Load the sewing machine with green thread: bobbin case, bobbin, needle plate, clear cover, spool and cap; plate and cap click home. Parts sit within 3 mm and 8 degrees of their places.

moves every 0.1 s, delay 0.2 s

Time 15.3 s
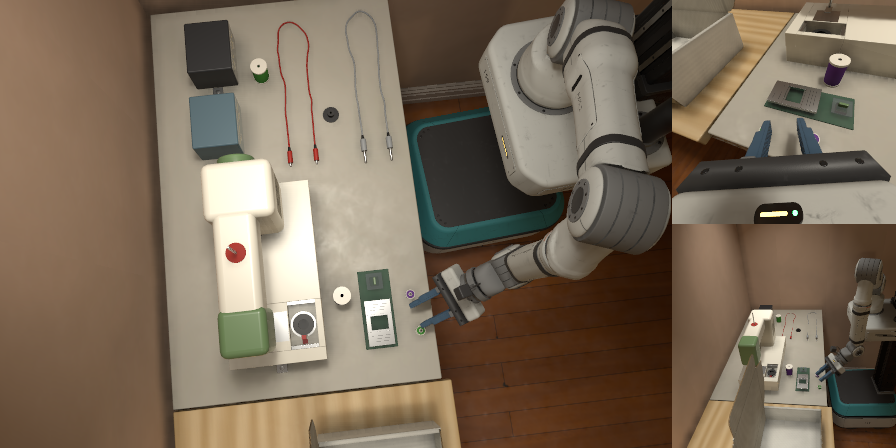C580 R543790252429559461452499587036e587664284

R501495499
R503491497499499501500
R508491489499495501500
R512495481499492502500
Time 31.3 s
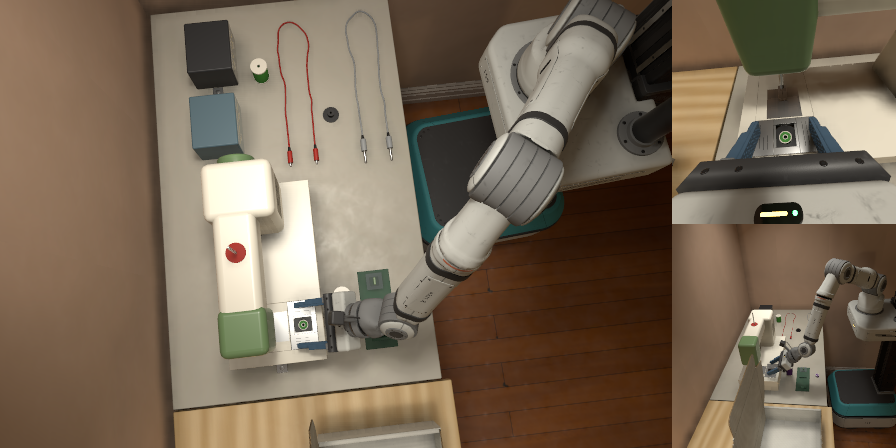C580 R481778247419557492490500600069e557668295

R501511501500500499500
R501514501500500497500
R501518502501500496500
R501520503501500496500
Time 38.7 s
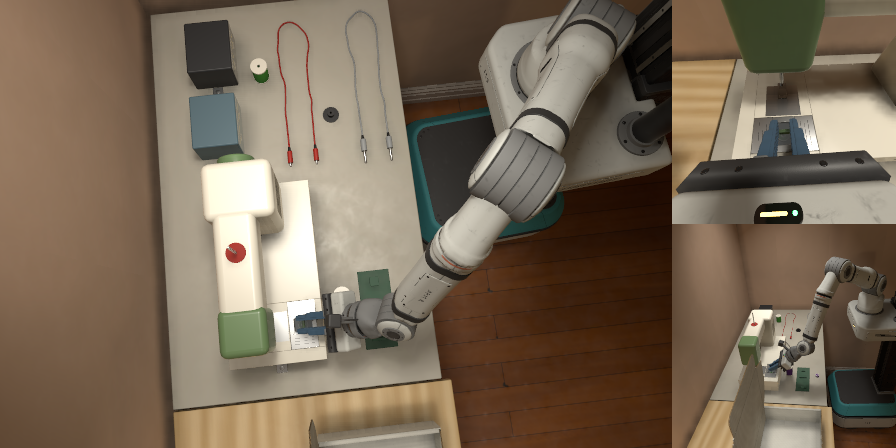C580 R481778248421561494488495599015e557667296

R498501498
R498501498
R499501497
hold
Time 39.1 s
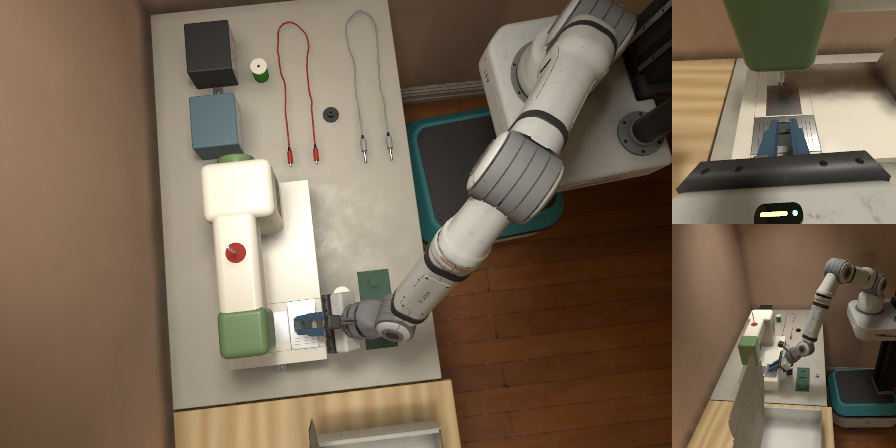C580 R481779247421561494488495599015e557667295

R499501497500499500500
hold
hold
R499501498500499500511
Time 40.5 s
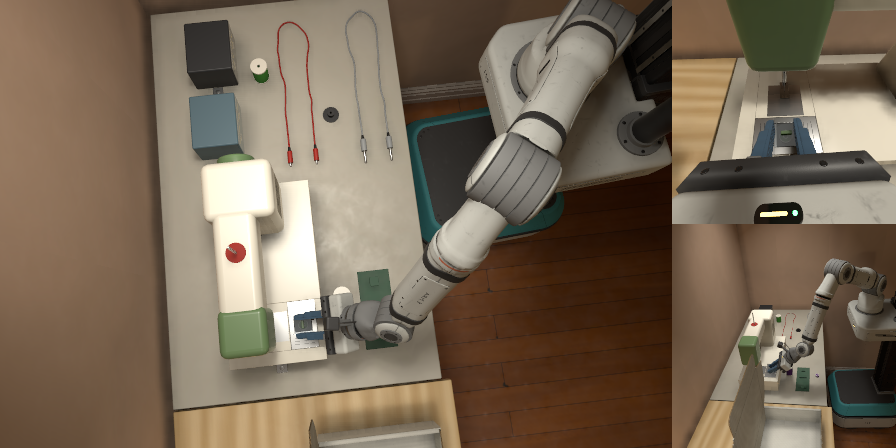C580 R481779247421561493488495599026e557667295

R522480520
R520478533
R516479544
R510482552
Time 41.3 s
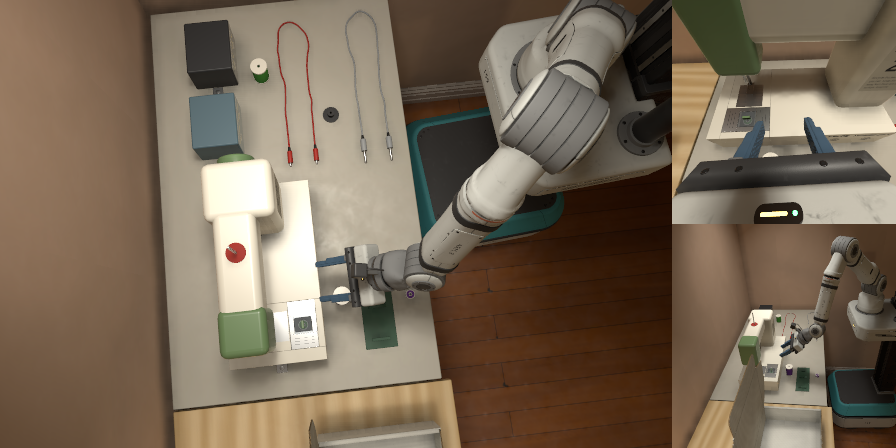C580 R492766272421561493487495599056e562646308

R495495556500503500500
R494497556500506500500
R492498556499509501500
R490501556499511501500
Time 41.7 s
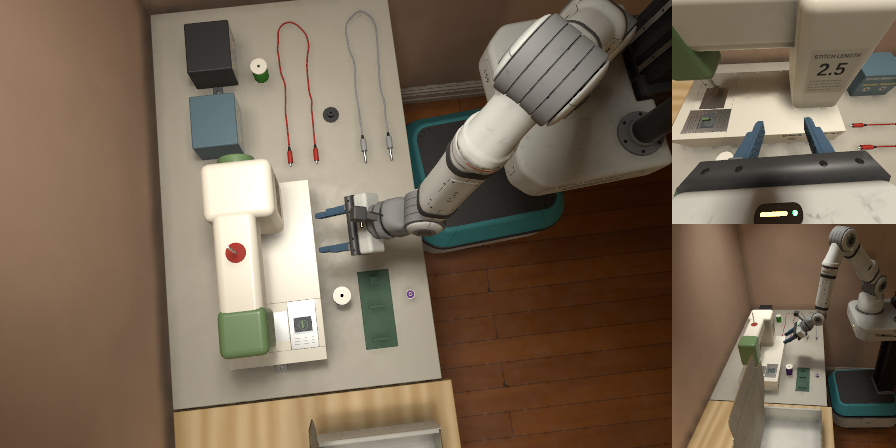C580 R491763295421561494489495599056e558639320

R489502555500512501500
R488503555500513501500
R486504555499513501500
R485505554499512501500
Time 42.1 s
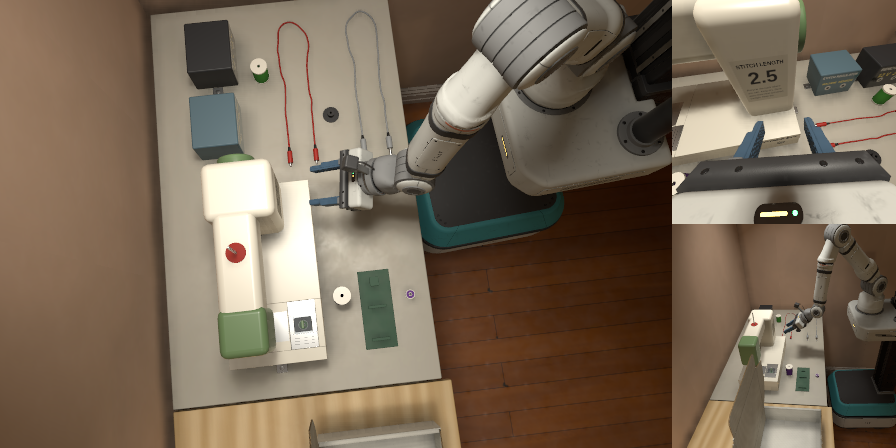C580 R487763322420560507506496600056e550638332

R484507554500512501500
R483508553500512501500
R482509552500512501500
R481511551499512501500
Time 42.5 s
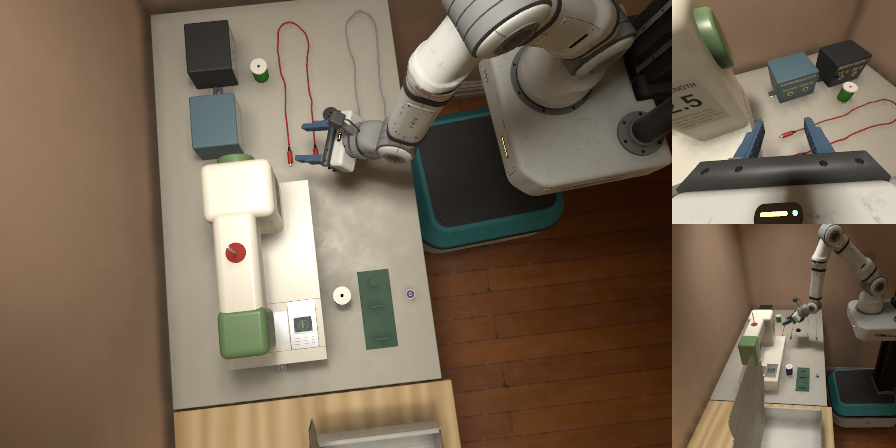C580 R481765343422559519522498598056e544640340

R480513551499512501500
R478514550500512501500
R478515549500511501500
R478517545500509500500
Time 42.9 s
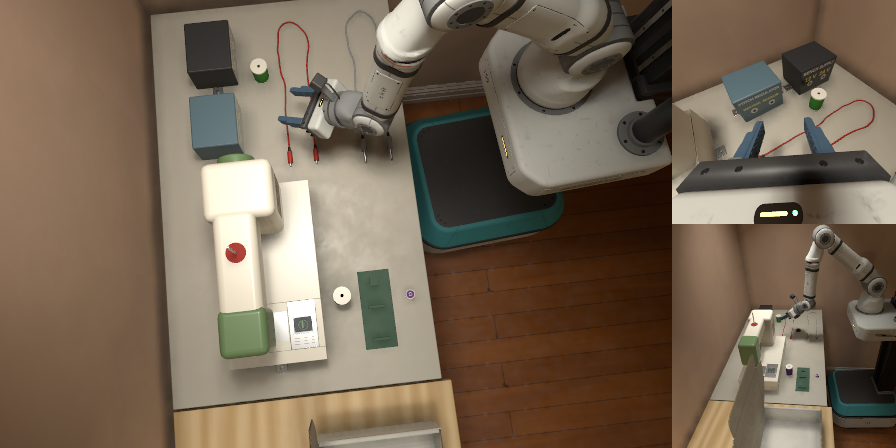C580 R471771368426559533540499591056e532647354

R478517541500507500500
R481515532
R486513523
R492508512
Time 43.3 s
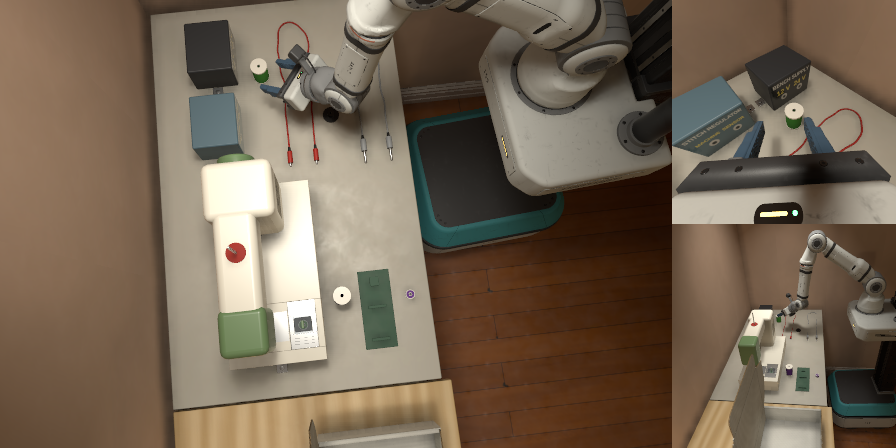C580 R462777384430559541551500586056e526653362

R496504505
R499501501
hold
hold
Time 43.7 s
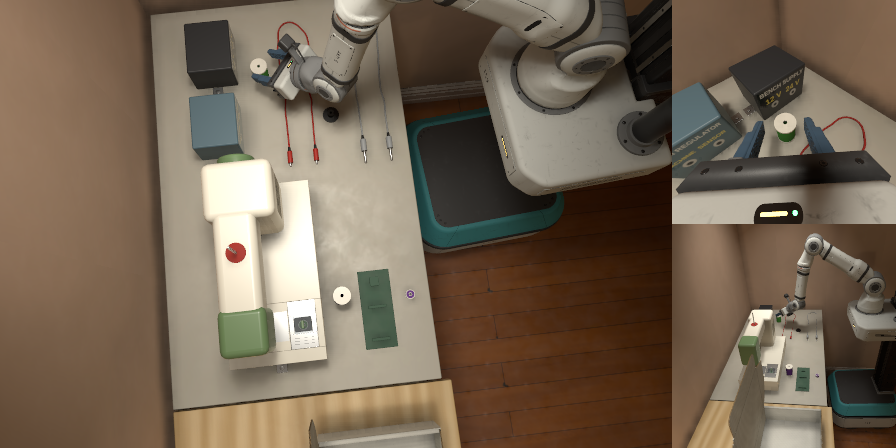C580 R458781391430558542551500586056e523657367

R493505504500500500493
R487510508
R487515508499501500500
R492516505
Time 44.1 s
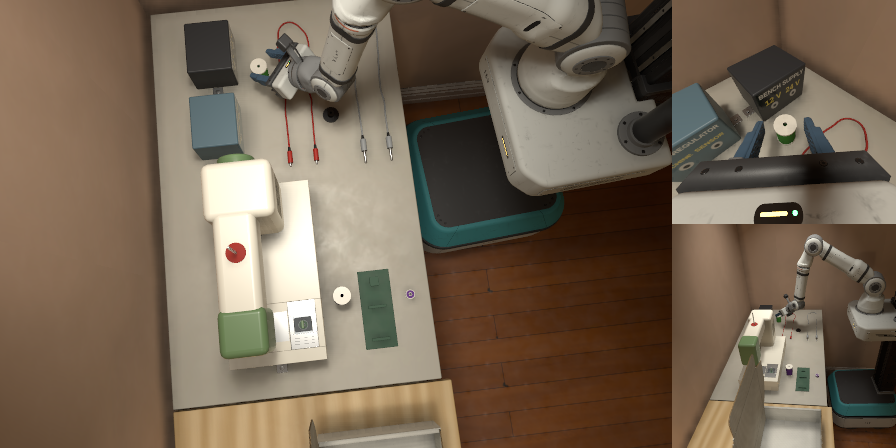C580 R455783393430558542551499586049e521660369

R497514502
R499510501
hold
hold
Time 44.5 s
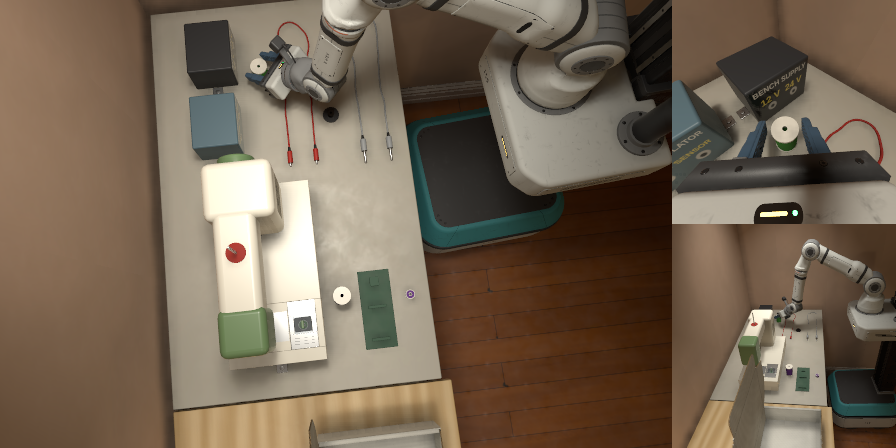C580 R453789394431559542552500585049e518664370

hold
hold
R500500500500500500485
hold
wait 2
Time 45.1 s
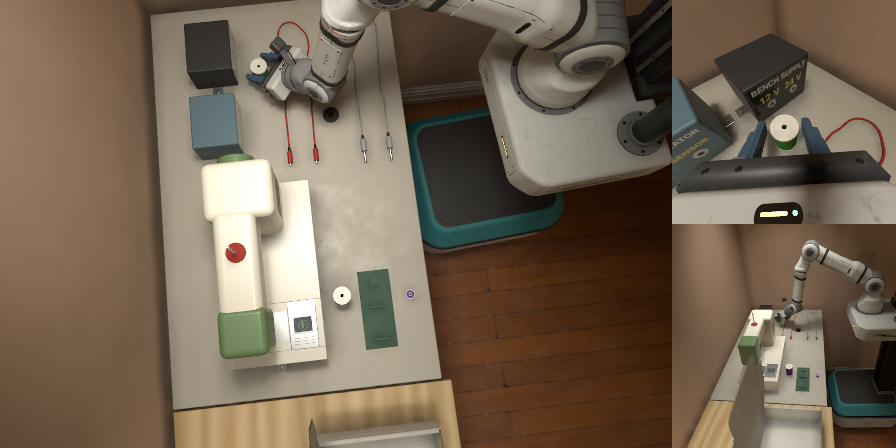C580 R453789394431559542552500585049e518666370

hold
hold
R500500500500500500496
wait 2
R501493500500500500504
R502486499
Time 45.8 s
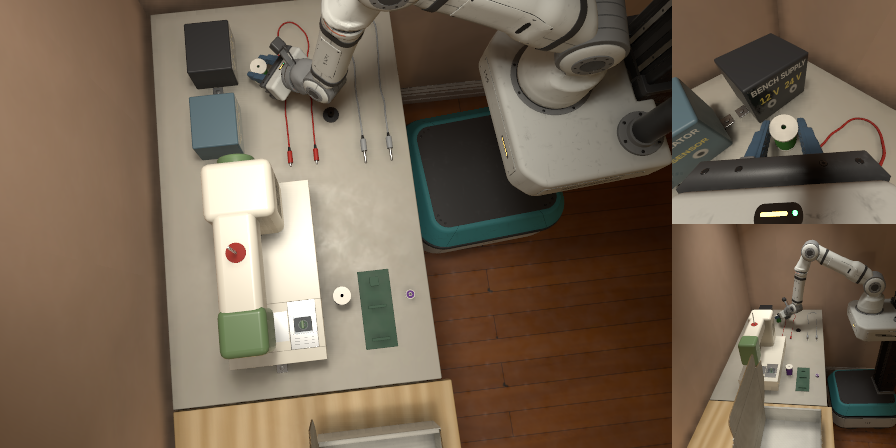C580 R453789394431559542552500585037e518666370

R506474494
R510464489
R512455484
R513452481
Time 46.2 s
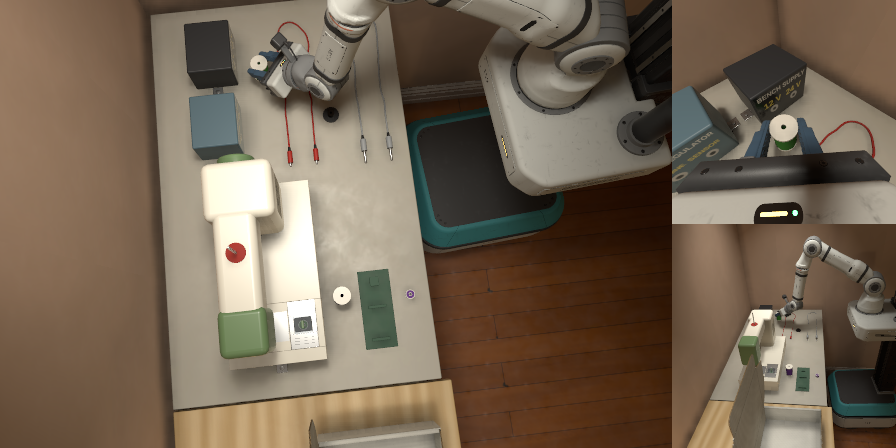C580 R455782392431559542552500585037e521660369

R514451480
R513452479
R512452478
R510453476501499500500
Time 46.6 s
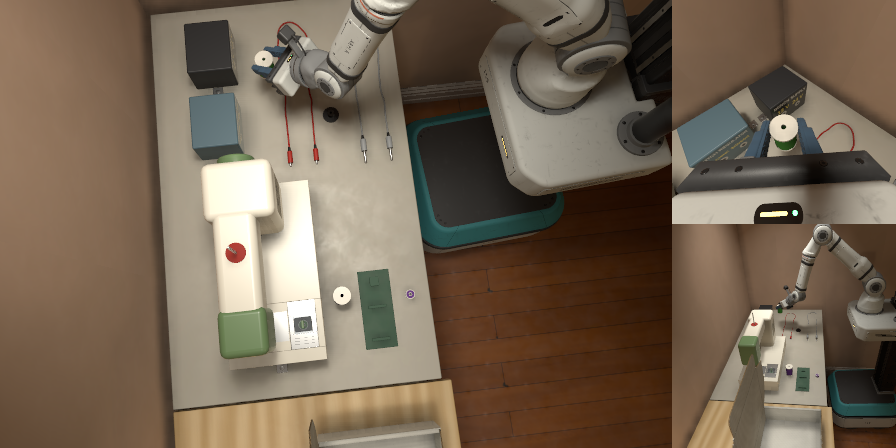C580 R461759383431559542552500585037e538639363

R508454472501497500500
R505456469500495500500
R502458466500494500500
R500460463500492500500
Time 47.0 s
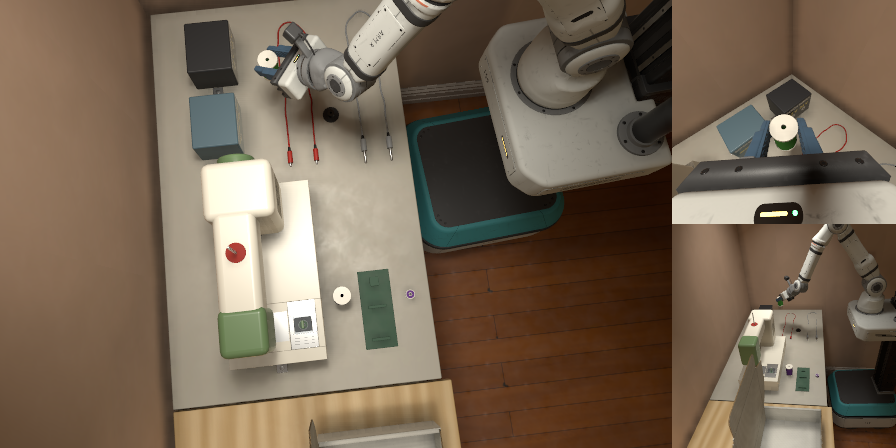C580 R465741373430558540550500587037e550629359

R499462461500491500500
R498463460500491500500
R497465458500492500500
R496467456500492500500
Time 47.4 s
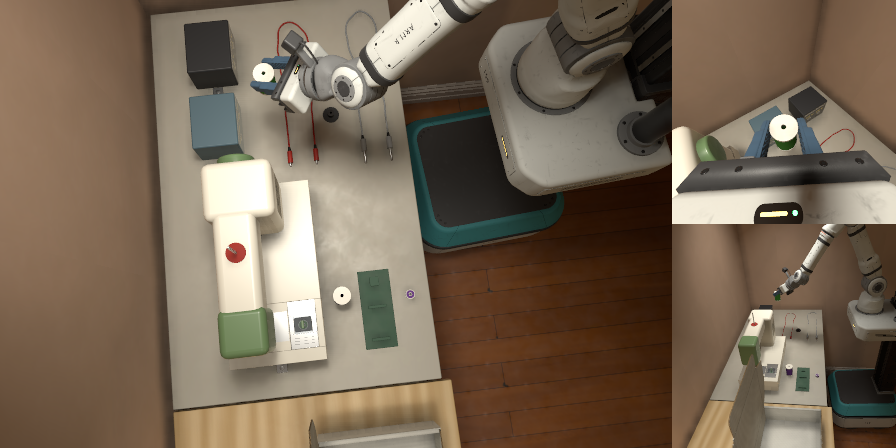C580 R465723355425559531538500593037e568620357

R496470454499491500500
R495472453499491500500
R494475452500492500500
R493479450500492500500
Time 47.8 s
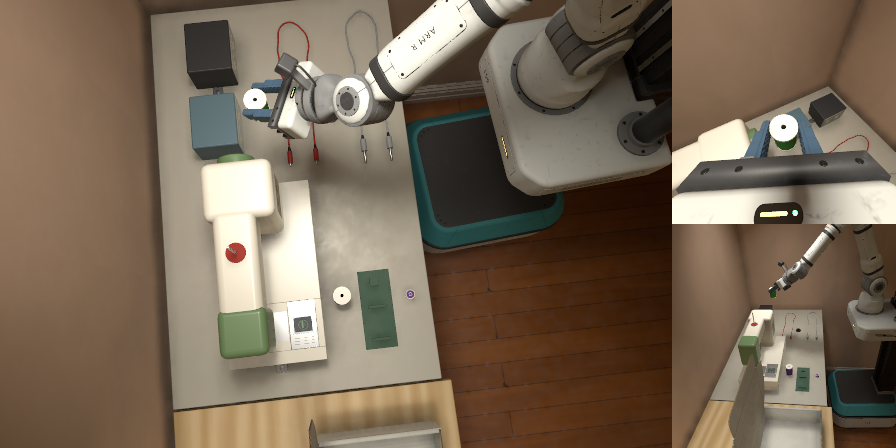C580 R464711338422559522527500596037e574618355

R493483449500492500500
R493485448500492500500
R493489447500492501500
R493493446500492501500
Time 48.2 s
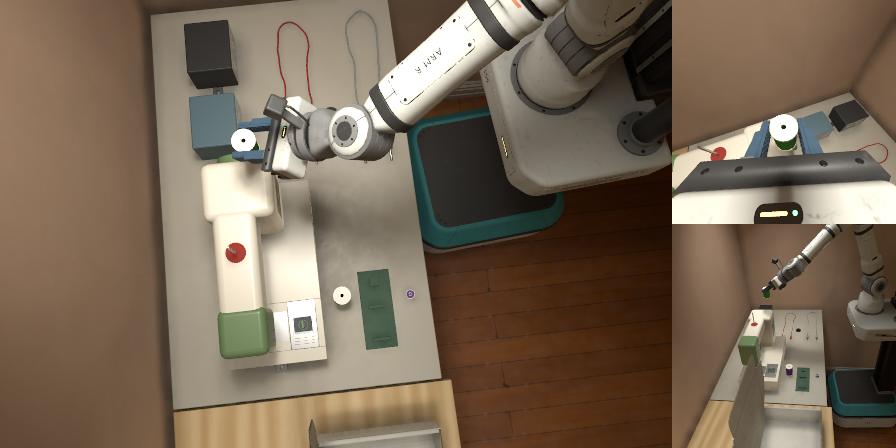C580 R461702317420559513516500599037e575618351

R492497446500492500500
R491499448500493500500
R491503456499495500500
R492506465
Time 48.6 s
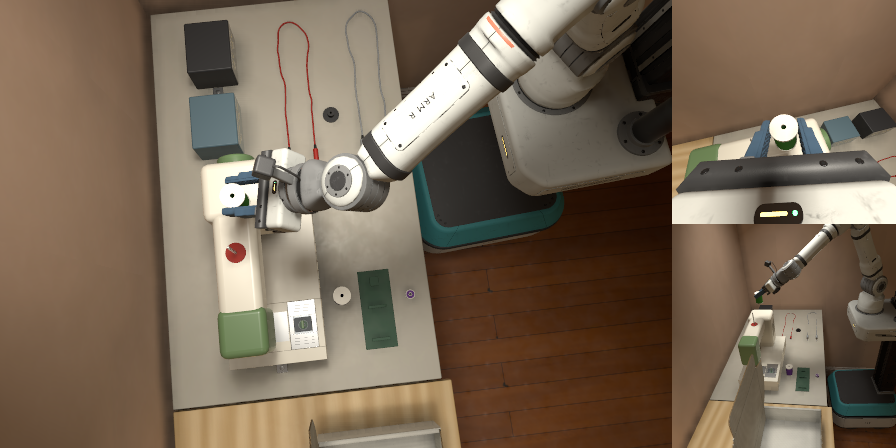C580 R458700294419559505505499600037e571622343

R493507476
R494506485
R496504494
hold
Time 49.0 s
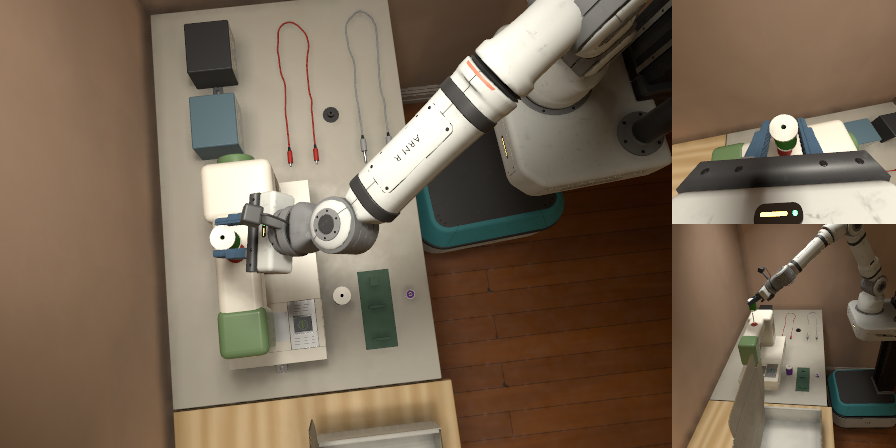C580 R455702280419559502502500600037e566627334

R500500500
hold
hold
hold
R500503500
